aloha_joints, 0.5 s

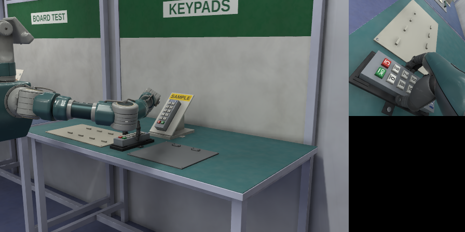R joints 77 57 -75 88 116 -76 -63, 529 -197 861, -1 1 -100, 0 100 1, 52, tips 15 13 124, 24 80 125, 7 80 125, -10 43 55, -22 42 51. Torso joints 575. Base. Camera -648 -1428 1300, 76 63 -20, 64 -77 0
[1.349, 0.999, -1.307, 1.536, 2.024, -1.333, -1.097, 0.55, 0.015, 0.013, 0.124, 0.024, 0.080, 0.125, 0.007, 0.080, 0.125, -0.010, 0.043, 0.055, -0.022, 0.042, 0.051, 0.575, 0.000, 0.000, 0.000]

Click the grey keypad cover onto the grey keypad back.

[1.349, 0.995, -1.309, 1.530, 2.022, -1.339, -1.095, 0.61, 0.015, 0.009, 0.124, 0.024, 0.083, 0.125, 0.006, 0.083, 0.125, -0.010, 0.043, 0.056, -0.022, 0.042, 0.051, 0.575, 0.000, 0.000, 0.000]
